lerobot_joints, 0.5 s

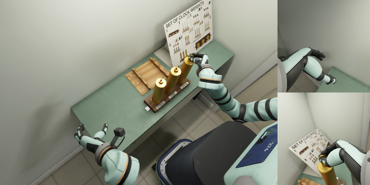R joints 20 -2 -23 122 -16 -121 156, 482 -192 261, 86 -3 -50, -3 -100 0, 0, tips 9 37 102, 18 45 105, 5 45 105. L joints 9 59 9 135 59 -93 134, 467 351 322, 63 -44 -64, -58 -82 0, 66, tips 13 0 105, 20 -79 106, 5 -79 105. Torso joints 282. Base. Camera 265 337 866, 34 -31 -89, -65 -76 2
{"right_j1.pos": 20.4, "right_j2.pos": -1.7, "right_j3.pos": -23.3, "right_j4.pos": 121.7, "right_j5.pos": -15.8, "right_j6.pos": -121.3, "right_j7.pos": 156.2, "right_grip.pos": 0, "right_thumb_x.pos": 9.0, "right_thumb_y.pos": 37.5, "right_thumb_z.pos": 102.2, "right_index_x.pos": 17.9, "right_index_y.pos": 44.9, "right_index_z.pos": 105.2, "right_middle_x.pos": 4.9, "right_middle_y.pos": 45.0, "right_middle_z.pos": 104.8, "left_j1.pos": 8.8, "left_j2.pos": 58.8, "left_j3.pos": 8.9, "left_j4.pos": 134.8, "left_j5.pos": 59.0, "left_j6.pos": -92.8, "left_j7.pos": 134.3, "left_grip.pos": 82, "left_thumb_x.pos": 12.5, "left_thumb_y.pos": 0.0, "left_thumb_z.pos": 104.9, "left_index_x.pos": 19.9, "left_index_y.pos": -78.9, "left_index_z.pos": 105.7, "left_middle_x.pos": 5.3, "left_middle_y.pos": -79.0, "left_middle_z.pos": 105.2, "t1.pos": 282.2, "forward.pos": 0.0, "left.pos": 0.0, "turn_left.pos": 0.0}

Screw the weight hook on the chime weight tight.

{"right_j1.pos": 20.4, "right_j2.pos": -1.7, "right_j3.pos": -23.5, "right_j4.pos": 121.2, "right_j5.pos": -16.3, "right_j6.pos": -121.4, "right_j7.pos": 156.9, "right_grip.pos": 51, "right_thumb_x.pos": 13.0, "right_thumb_y.pos": 11.1, "right_thumb_z.pos": 103.9, "right_index_x.pos": 19.9, "right_index_y.pos": 63.7, "right_index_z.pos": 105.0, "right_middle_x.pos": 5.3, "right_middle_y.pos": 64.2, "right_middle_z.pos": 104.8, "left_j1.pos": 8.6, "left_j2.pos": 58.9, "left_j3.pos": 9.2, "left_j4.pos": 134.9, "left_j5.pos": 59.1, "left_j6.pos": -92.8, "left_j7.pos": 134.3, "left_grip.pos": 82, "left_thumb_x.pos": 12.4, "left_thumb_y.pos": -0.1, "left_thumb_z.pos": 104.9, "left_index_x.pos": 19.9, "left_index_y.pos": -78.7, "left_index_z.pos": 105.7, "left_middle_x.pos": 5.2, "left_middle_y.pos": -78.9, "left_middle_z.pos": 105.3, "t1.pos": 282.1, "forward.pos": 0.0, "left.pos": -0.1, "turn_left.pos": 0.0}
